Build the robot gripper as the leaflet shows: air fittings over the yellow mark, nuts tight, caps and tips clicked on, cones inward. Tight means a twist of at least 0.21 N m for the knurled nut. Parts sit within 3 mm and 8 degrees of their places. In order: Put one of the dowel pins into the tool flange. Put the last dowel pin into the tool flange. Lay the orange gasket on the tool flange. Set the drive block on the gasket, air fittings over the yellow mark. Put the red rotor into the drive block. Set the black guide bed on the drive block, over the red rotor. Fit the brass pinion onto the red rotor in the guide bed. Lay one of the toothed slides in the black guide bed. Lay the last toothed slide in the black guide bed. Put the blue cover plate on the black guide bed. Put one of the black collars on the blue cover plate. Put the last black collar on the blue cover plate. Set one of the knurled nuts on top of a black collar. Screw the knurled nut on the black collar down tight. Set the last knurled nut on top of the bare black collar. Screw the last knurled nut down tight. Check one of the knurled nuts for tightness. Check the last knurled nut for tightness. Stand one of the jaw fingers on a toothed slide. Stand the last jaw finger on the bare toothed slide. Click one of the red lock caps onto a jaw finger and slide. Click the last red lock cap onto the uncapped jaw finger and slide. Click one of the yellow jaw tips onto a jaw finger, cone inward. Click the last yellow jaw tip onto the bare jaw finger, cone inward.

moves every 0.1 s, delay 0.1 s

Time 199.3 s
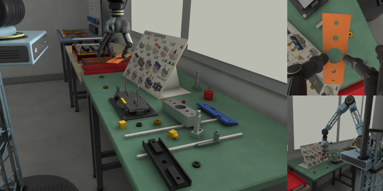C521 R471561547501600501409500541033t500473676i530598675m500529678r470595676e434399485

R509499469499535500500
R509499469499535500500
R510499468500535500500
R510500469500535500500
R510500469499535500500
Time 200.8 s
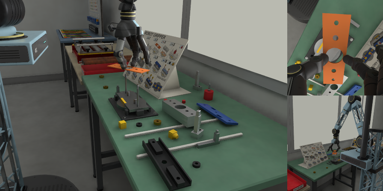C521 R486560498500600500571500571033t500473676i530598675m500529678r470595676e425394480

R508505474499530500500
R506511480499522500500
R504513487500513499500
R502510495500506499500
R500505499
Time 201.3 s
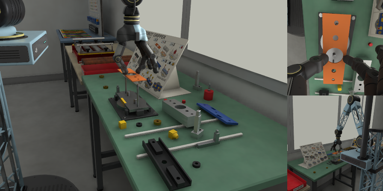C521 R489565487500600500593500536033t500473676i530598675m500529678r470595676e430396480

hold
hold
hold
R500501500
R500503499501500500500
R500504498502500500500
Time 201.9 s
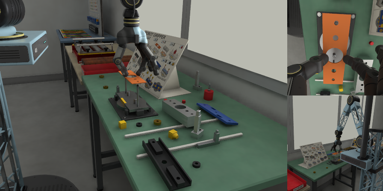C521 R489566487500600500593500536033t500473676i530598675m500529678r470595676e431397480

R500504498
R500504500
R500504501
R500504500
R500504499
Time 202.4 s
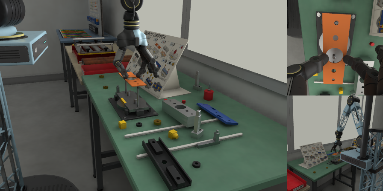C521 R489568487500600501593499536033t500473676i530598675m500529678r470595676e433398478

R500503500
hold
hold
hold
R500502500
R500505500
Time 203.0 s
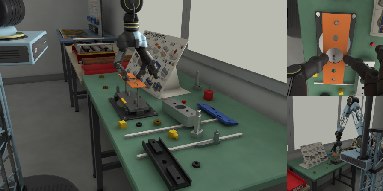C521 R489569487500600501593499536033t500473676i530598675m500529678r470595676e434399479

R499513500
R499520500
R500526500
R500528500
R499528500
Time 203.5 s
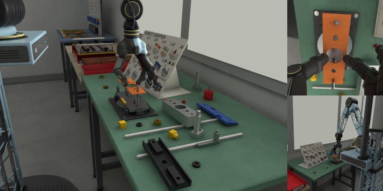C521 R489579487500600501593499536033t500473676i530598675m500529679r470595676e443405479

R499526500500500499500
R499522500
R499516500
R500509500
hold
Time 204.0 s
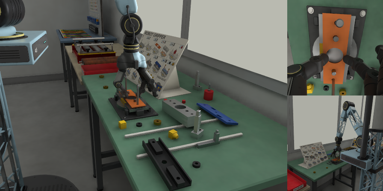C521 R489590487501600501593499536033t500473676i530598675m500529679r470595676e451411480

R500501500
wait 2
Rt500510497i500502499m500484495r500503499
R500502500t500504498i500512493m500491497r500514493
R500501500t500497500i500516490m500499499r500521488
Rt500494500i500522484m500502500r500516490
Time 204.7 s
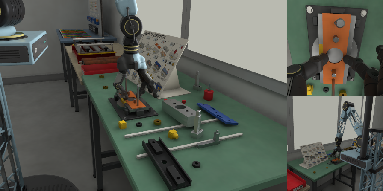C521 R489591487501600501593499536033t500472676i530605672m500529678r470603672e452411480

R500499500t500494500i500514489m500503500r500516489
R499495500t500493500i500510491r500512491
R500490500i500505496
R500486500t500499500
R500487500
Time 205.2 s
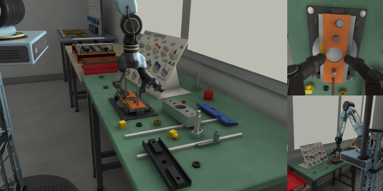C521 R489588487501600501593499536043t500465675i530625657m500531678r470624658e449409480

R500491500
R500496500t500501500r500502498
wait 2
Rt500500501
Rt500492503i500495504m500508502r500498501
Rt500474506i500484512m500527505r500487509
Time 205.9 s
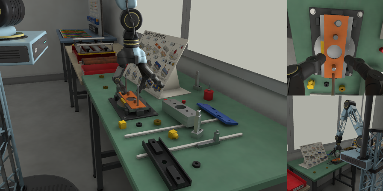C521 R489585487501600501593499536043t500466676i530625657m500532678r470622659e447407480

Rt500454503i500474517m500541503r500476515
Rt500450498i500473516m500548498r500480512
Rt500467495i500481510m500533495r500489505
Rt500483496i500490505m500518496r500499500
Rt500491496m500506498r500504497
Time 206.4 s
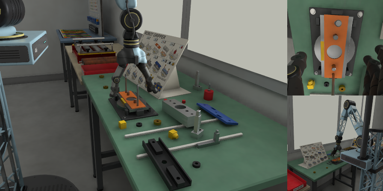C521 R489585487501600501593499536150t500413678i530593677m500587680r470590680e447407480

Rr500505497
R500500500500501500500t500499498i500497500m500499499r500499497
R501500500500503500500t500504499i500494500m500495499r500496497
R503500499500506500500t500508500i500492500m500492500r500492498
R507500496500514500500t500509500i500491500m500491500r500493498
